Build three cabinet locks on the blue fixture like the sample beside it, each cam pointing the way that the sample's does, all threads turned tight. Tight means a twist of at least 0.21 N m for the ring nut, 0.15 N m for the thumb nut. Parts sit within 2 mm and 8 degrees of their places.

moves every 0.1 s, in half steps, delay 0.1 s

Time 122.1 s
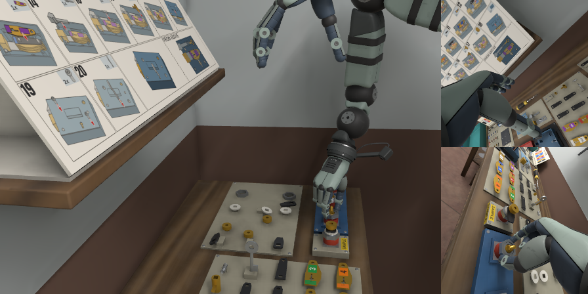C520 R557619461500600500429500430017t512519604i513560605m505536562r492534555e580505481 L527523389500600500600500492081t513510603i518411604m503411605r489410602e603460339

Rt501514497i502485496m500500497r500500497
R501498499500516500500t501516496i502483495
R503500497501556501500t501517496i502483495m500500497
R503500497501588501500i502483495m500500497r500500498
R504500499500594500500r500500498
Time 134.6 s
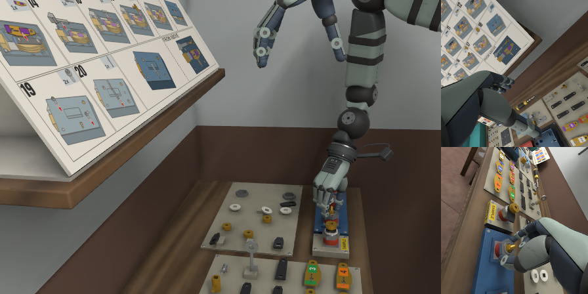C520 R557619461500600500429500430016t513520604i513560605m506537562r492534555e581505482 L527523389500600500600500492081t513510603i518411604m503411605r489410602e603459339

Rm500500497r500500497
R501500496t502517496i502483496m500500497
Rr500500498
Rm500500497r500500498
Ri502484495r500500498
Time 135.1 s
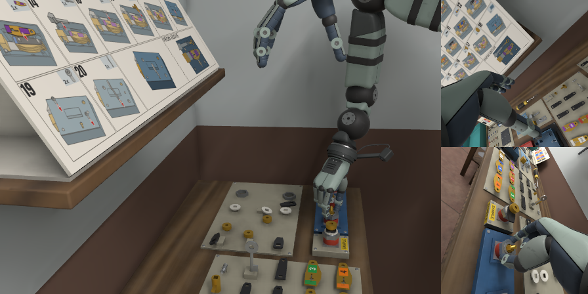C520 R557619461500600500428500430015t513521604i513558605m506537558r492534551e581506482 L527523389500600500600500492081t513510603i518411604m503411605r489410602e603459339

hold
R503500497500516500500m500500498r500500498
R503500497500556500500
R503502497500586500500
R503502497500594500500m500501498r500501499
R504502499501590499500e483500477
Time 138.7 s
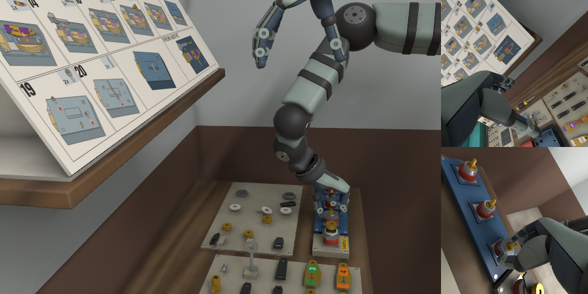C520 R556620460500600500597500524019t515519604i512562605m506538553r491535547e566521463 L526523389501600500600500492081t513510603i518411604m503411605r489410602e602459339

R503498500501396501500
R501498499501396501500t499498500i500501500m500499502r500500502e496476459
R503498497500396500500i500499500m500499506r500499504
R503498497500398500500m500498506r500499504
R501498499499398501500t499499500m500499506r500499505
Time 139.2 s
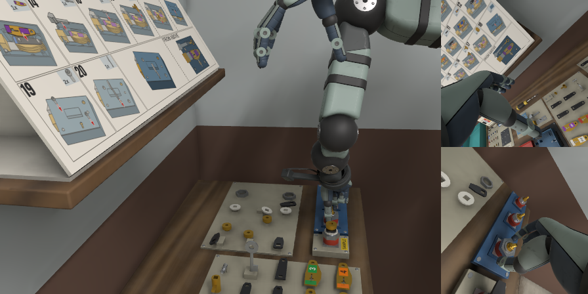C520 R557620460500600500534500594024t514515604i512565605m506537555r491535549e565513450 L527523389500600500600500492081t513510603i518411604m503411605r489410602e603460339

R503498500499398501500m500500504r501499504
R503498500499396501500
R501500499499396501500r500500502
R499498499500412503500
R500498500500434503500m499500501
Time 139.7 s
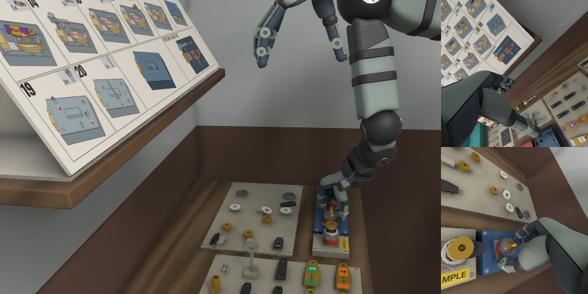C520 R557620460501600500441501581024t513514604i512565605m506536561r492534554e566508449 L527523389500600500600500492081t513510603i518411604m503411605r489410602e603459339

R501498499500446500500e518486552
R501498499500450500500i501499501m500500501
R501498499500452500500
R501498499500452500500
R501500499500452500500
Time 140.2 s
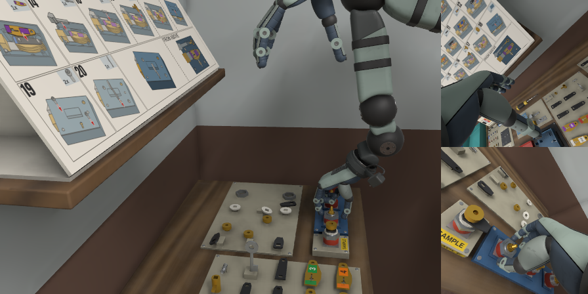C520 R557620461501600500408501540024t513514604i513565606m505536562r491534555e571505465 L527523389500600500600500492081t513510603i518411604m503411605r489410602e603460339

R501498499500452500500
R500498497500448500500
R499498496499434501500
R500498497499418501500t500501500i500498499
R500498497499406501500t500504500i500494499
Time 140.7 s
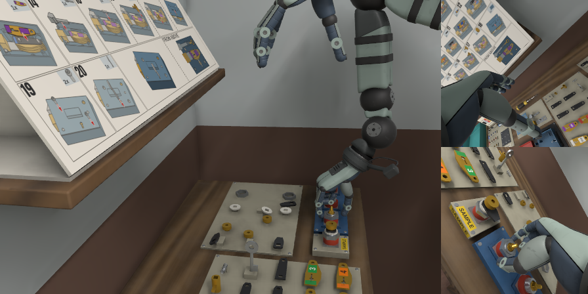C520 R557620461501600500400501491024t513514604i513564606m506536562r491534555e580505481 L527523389500600500600500492081t513510603i518411604m503411605r489410602e603460339

R500498497499400501500t500505500i500496500
R503498497500428500500t500505500i500501500
R503498497500468500500t500504500
Rt500503499i500495499
Rt500510498i501487498m500500498r500500498
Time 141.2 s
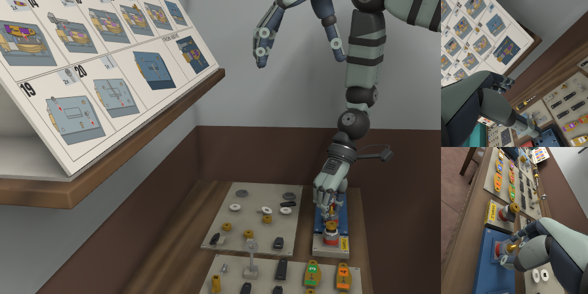C520 R557620461500600500428500431018t513519605i513562605m506536562r491534555e581506483 L527523389500600500600500492081t513510603i518411604m503411605r489410602e603460339

Rt501516495i502481495m500500497
R501498499500514500500t501517495i502482495r500500497
R501500499500552500500t502518495i502482495m500500497
R503500497501584499500m500500497r500500498
R503500497503594500500r500500498
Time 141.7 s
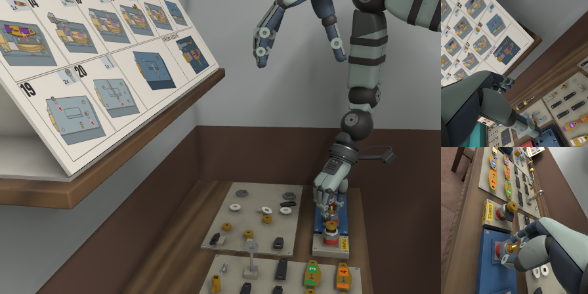C520 R557620461500600500418500443014t513521604i513558605m506536559r491534552e582506484 L527523389500600500600500492081t513510603i518411604m503411605r489410602e603460339

R504502499503590500500m500500497r500500498e483502480
R504502499500574500500
R504502499500558500500t502516495m500500497r500501498
R504502499500550500500
R504502499500548500500
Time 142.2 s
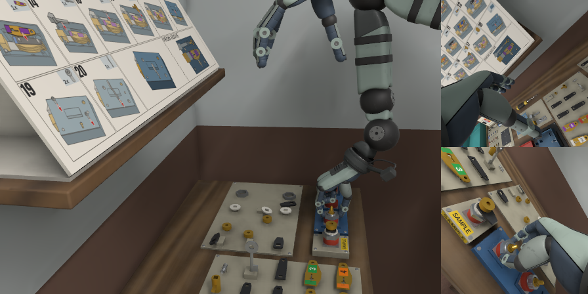C520 R557620461500600500401500514014t512522604i512559605m506536555r491534550e577505477 L527523389500600500600500492081t513510603i518411604m503411605r489410602e602459339

R504500499501548499500m500501499r500501498
R504500499501548499500
R503502497501550499500
R503500497501552499500
R504500499501564499500
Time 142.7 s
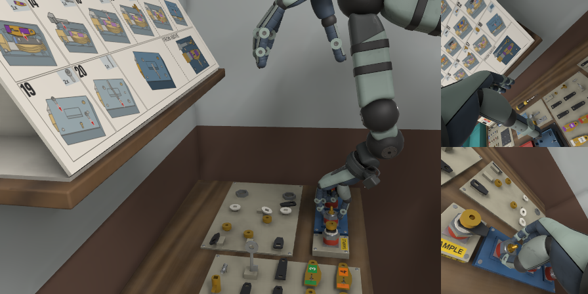C520 R557620461500600500417500556014t512522604i512559605m506537553r491536547e568507459 L527523389500600500600500492081t513510603i518411604m503411605r489410602e603459339

R504502499500584497500
R504500499501600499500
R503500497501606499500
R503502497500606500500e496522507
R504502499499606499500
